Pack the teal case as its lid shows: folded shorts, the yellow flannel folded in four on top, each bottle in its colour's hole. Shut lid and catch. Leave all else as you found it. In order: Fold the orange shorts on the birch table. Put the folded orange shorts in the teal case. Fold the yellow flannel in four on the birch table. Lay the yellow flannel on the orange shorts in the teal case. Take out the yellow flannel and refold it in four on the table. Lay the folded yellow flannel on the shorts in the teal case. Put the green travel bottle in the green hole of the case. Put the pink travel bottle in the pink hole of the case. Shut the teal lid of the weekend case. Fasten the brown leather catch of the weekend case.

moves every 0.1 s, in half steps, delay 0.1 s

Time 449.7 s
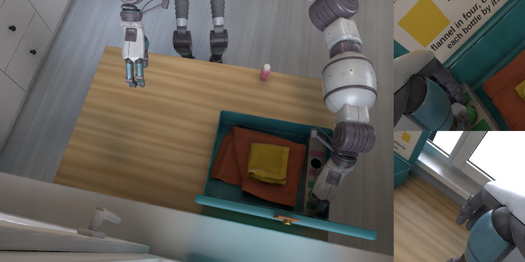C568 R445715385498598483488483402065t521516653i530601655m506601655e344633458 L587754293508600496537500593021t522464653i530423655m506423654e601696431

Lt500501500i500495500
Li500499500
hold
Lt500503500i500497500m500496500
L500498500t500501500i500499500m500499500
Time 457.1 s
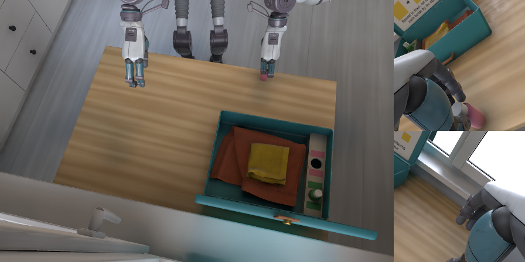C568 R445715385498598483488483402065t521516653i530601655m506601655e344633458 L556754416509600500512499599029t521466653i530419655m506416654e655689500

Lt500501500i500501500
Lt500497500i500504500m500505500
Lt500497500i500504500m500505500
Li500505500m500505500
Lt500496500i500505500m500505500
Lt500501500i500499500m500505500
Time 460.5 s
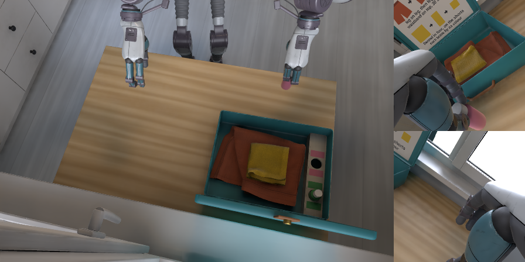C568 R445715385498598483488482402065t521516653i530601655m506601655e344633458 L569724387508600499521500598015t521461653i530426654m506426654e655681493

L530488431
L530490431497504499500
L528492432497506499500
L528492432
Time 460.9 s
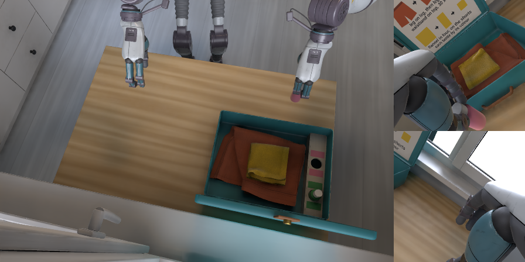C568 R445715385498598483488482402065t521516653i530601655m506601655e344633458 L575722374508600499524499597015t521461653i530426654m506426654e652682487

L528494432500504500500
L527494430500506500500
L526498428497506499500
L524500429497504499500e480502461
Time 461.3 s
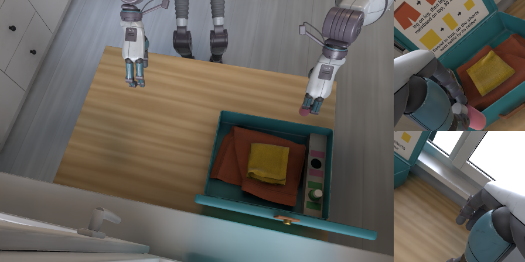C568 R445715385497598483488482402065t521516653i530601655m506601655e344633458 L581721358508600499528499596015t521461653i530426654m506426654e648685479

L523502430499504498500
L523502430499506498500
L522508428
L522508428498504501500
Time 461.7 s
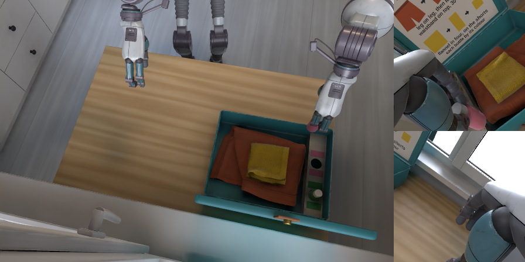C568 R445715385497598483488482402065t521516653i530601655m506601655e344633458 L586721344508600498532499595015t521461653i530426654m506426654e643686470

L521510431497506499500
L521516431497506499500
L519526436499506498500
L515538443
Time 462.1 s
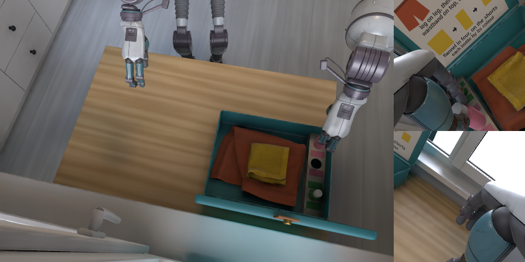C568 R445715385497598483488482402065t521516653i530601655m506601655e344633458 L590724329508600498535500594015t521461653i530426654m506426654e637688461

L512554458e476514476
L509564473e486518489
L505556488e492518497
L504544495e496516502
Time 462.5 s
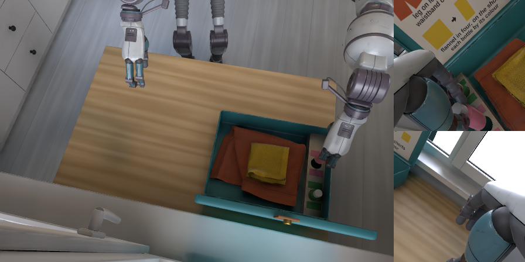C568 R445715384498598483488483402065t521516653i530601655m506601655e344633458 L592734322508600498537499593015t521461653i530426654m506426654e631691455

L501522497t501490498i499507498
Lt501493499i499505499m500503499
Lt501492498
Lt501491498i500507498
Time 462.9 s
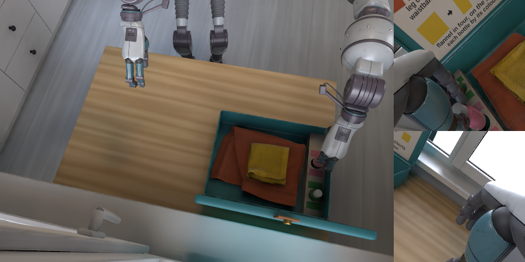C568 R445715385498598483488483402065t521516653i530601655m506601655e344633458 L592740321508600497536500593016t521462653i530425655m506426655e631693455

Lt501489497i500508497m500504498
L501502502500502500500
L501506502
L503510501
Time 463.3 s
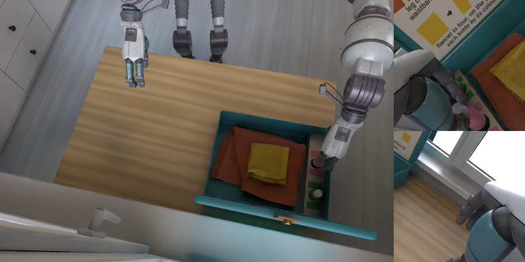C568 R445715385498598483488483402065t521516653i530601655m506601655e344633458 L592740321508600497537500593015t521462653i530426654m506426654e631693455

L503512501
L501512502
L500512500
L500512500
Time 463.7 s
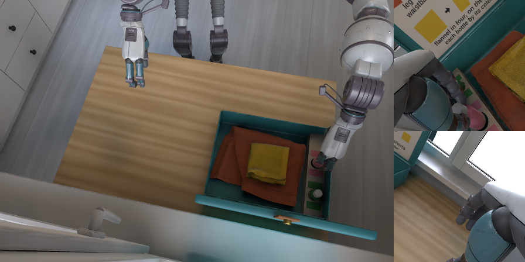C568 R445715385498598483488483402065t521516653i530601655m506601655e344633458 L593742321508600497537500593015t521462653i530426654m506426654e631694455

L500512500
L500512500
L500510500
L500510500
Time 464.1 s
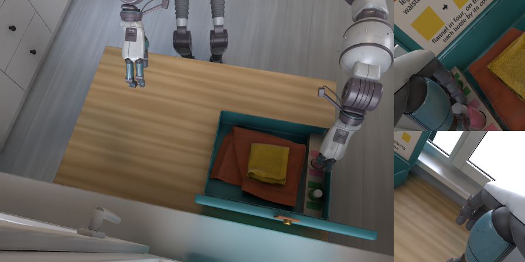C568 R445715385498598483488483402065t521516653i530601655m506601655e344633458 L593745321508600497537500593015t521462653i530426654m506426654e630695455

L500510500
L500512500
L498512501
L498512501
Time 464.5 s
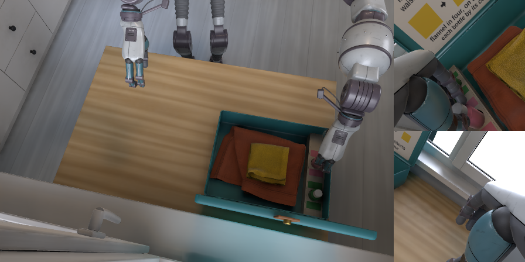C568 R445715385498598483488483402065t521516653i530601655m506601655e344633458 L593747321508600497537500593015t521462653i530426654m506426654e630696455

L500512500
L500512500
L500512500
L500512500
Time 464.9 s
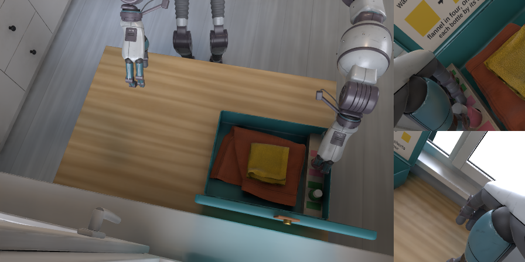C568 R445715385498598483488483402065t521516653i530601655m506601655e344633458 L593749321508600497537500593015t521462653i530426654m506426654e630697456

L500512500
L500512500
L500512500
L500512500
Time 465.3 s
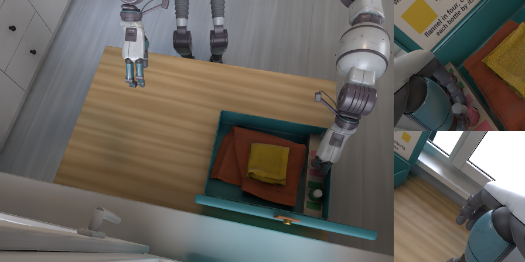C568 R445715385498598483488483402065t521516653i530601655m506601655e344633458 L593752321508600497537500593015t521462653i530426654m506426654e630698456

L500510500
L500508500
hold
L500504500
hold
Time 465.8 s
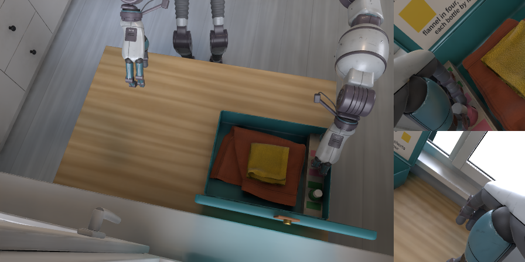C568 R445715385498598483488482402065t521516653i530601655m506601655e344633458 L593754321508600497537500593015t521462653i530426654m506426654e629699456

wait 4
Lt501490497i499506498m500503499
Lt500495499i500503499m500501500
Lt500500501i501500500m501500500
Lt500501500i501500500m500499500
Li500499500
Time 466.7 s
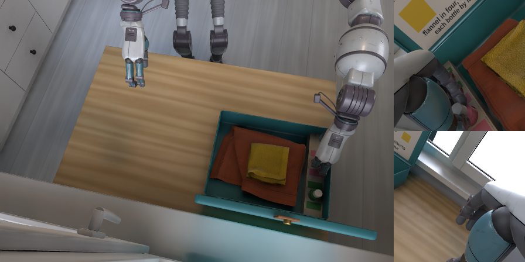C568 R445715385498598483488483402065t521516653i530601655m506601655e344633458 L593754321508600497537500593017t521463654i531425654m506425654e629699456

Lt500500499i499499500m500499500
Lt500501500i499498500m500499500
Lt500502500i500498500m500498500
Li500498500
Lt500503500i500497500m500497500
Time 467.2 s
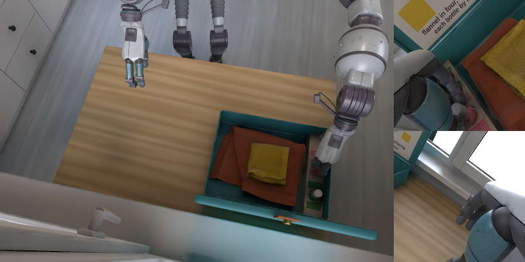C568 R445715385498598483488483402065t521516653i530601655m506601655e344633458 L593754321508600497537500593020t521464653i530424654m506424654e629699456

Lt501504500i500494500m500493500
hold
Lt500501500i500496500
Li500498500
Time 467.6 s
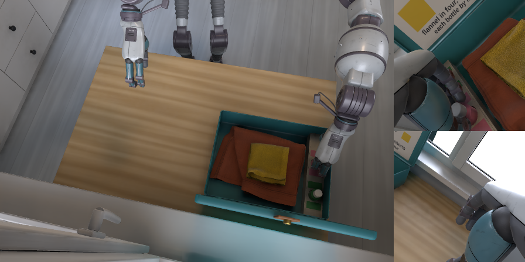C568 R445715385498598483488483402065t521516653i530601655m506601655e344633458 L593754321508600497537500593030t521468653i530418654m506417654e629699456

hold
L500496500t500503500i500497500m500497500
L500492500t500505500i500495500m500495500
L500478500t500503500i500497500m500497500
L498458501t500505500i500495500m500496500
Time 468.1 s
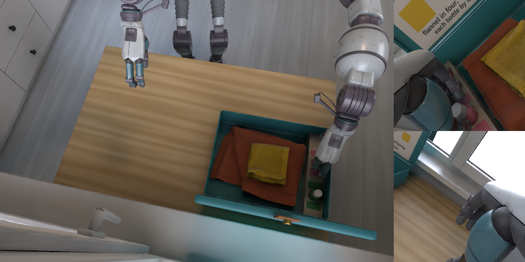C568 R445715385498598483488483402065t521516653i530601655m506601655e344633458 L593754321508600497537500593036t521470653i530414654m505414654e629699456

L498440501t500502500i500498500m500498500e508472498
L496434502t500505500i500495500m500495500
L494436501498496501500t500502500i500499500m500498500
L490438498496494502500t500504500i500496500m500496500
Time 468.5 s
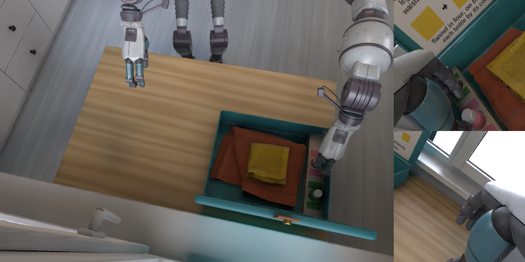C568 R445714385498598483488482402065t521516653i530601655m506601655e344633458 L592743322508600497537500593044t521474653i530410654m505410655e631695455

L486438498495492503500i500498500m500498500
L480440497493490504500t501504500i500496500m500496500
L472444494493490504500t501502500i500498500m500498500
L467446492495492503500t500503500i500497500m500497500
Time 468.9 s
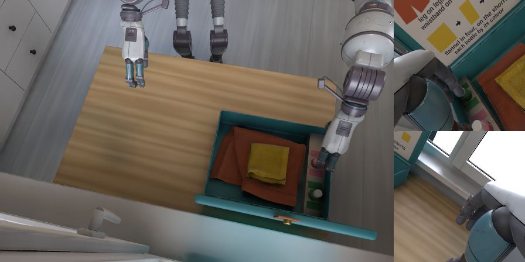C568 R445715385498598483488483402065t521516653i530601655m506601655e344633458 L590731321507600494532504595051t521478653i530406655m505406655e632692455

L461448491494492501500t500502500e494480485
L461450491494492501500t500502500
L464458491495494503500
L471468492496494502500
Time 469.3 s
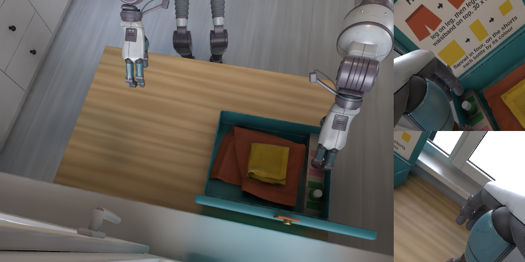C568 R445715385498598483488483402065t521516653i530601655m506601655e344633458 L582720319506599490526508596057t521480653i530403654m505403655e631688453

L481480494
L489492497
hold
hold
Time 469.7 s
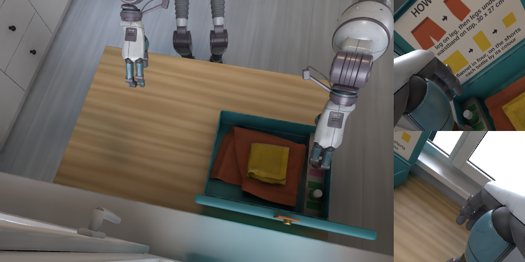C568 R445715385498598483488483402065t521516653i530601655m506601655e344633458 L578715318506599488523510597057t521481653i530403654m505403655e629687451

hold
L498484496498500501500t500501500i500499500m500499500
L495468491496498500500
L494446483492498502500
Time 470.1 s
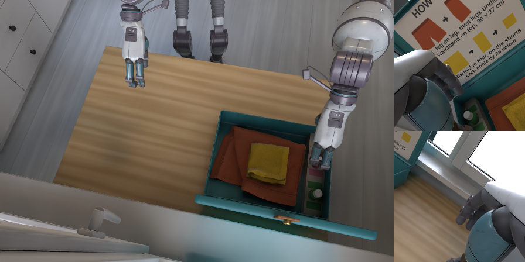C568 R445715385498598483488483402065t521516653i530601655m506601655e344633458 L578713317505599487523511597058t521481653i530403654m505403655e629687451

L491436478490496503500t500501500i500499500m500499500
L489428470489496501500t500501500
L487430466489496501500t500502500i500498500
L488432463489496501500m501499500e481474476
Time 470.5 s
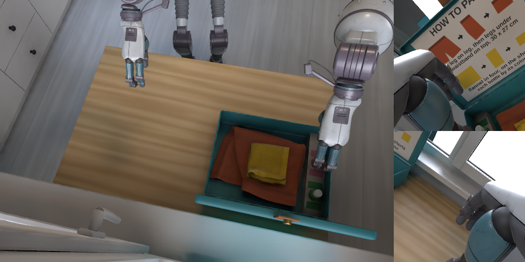C568 R445715385498598483488482402065t521516653i530601655m506601655e344633458 L576700312505598481521517596060t521482653i530402654m505402655e626684447

L487434462487496502500e481472476
L485438458487496502500
L485440454487496502500m500499500
L482444448486496503500
